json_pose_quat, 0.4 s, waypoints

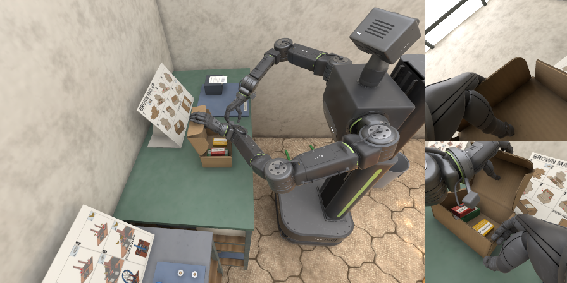R 523 -113 90, -8 42 -91, 97 24 2, 30, tips 12 18 104, 18 61 105, 3 60 105, -11 61 102, -23 63 92. L 691 -2 196, 95 -14 -28, -27 5 -96, 62, tips 13 -2 105, 18 -77 106, 4 -77 106, -11 -77 102, -23 -80 90. Base. Camera 486 679 844, 14 -65 -75, -99 -9 -10
{"right": {"position": [0.523, -0.113, 0.090], "rotation": [0.165, -0.602, -0.769, -0.141], "gripper": 0.030, "thumb": [0.012, 0.018, 0.104], "index": [0.018, 0.061, 0.105], "middle": [0.003, 0.060, 0.105], "ring": [-0.011, 0.061, 0.102], "little": [-0.023, 0.063, 0.092]}, "left": {"position": [0.691, -0.002, 0.196], "rotation": [0.395, -0.519, 0.607, -0.454], "gripper": 0.062, "thumb": [0.013, -0.002, 0.105], "index": [0.018, -0.077, 0.106], "middle": [0.004, -0.077, 0.106], "ring": [-0.011, -0.077, 0.102], "little": [-0.023, -0.080, 0.090]}, "base": [0.000, 0.000, 0.000]}

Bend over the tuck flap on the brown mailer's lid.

{"right": {"position": [0.523, -0.113, 0.082], "rotation": [0.168, -0.604, -0.768, -0.132], "gripper": 0.032, "thumb": [0.012, 0.017, 0.104], "index": [0.016, 0.064, 0.107]}, "left": {"position": [0.695, -0.002, 0.181], "rotation": [0.403, -0.513, 0.598, -0.466], "gripper": 0.073, "thumb": [0.012, 0.004, 0.105], "index": [0.018, -0.082, 0.106], "middle": [0.004, -0.083, 0.106], "ring": [-0.011, -0.083, 0.102], "little": [-0.023, -0.085, 0.087]}, "base": [0.000, -0.001, 0.000]}
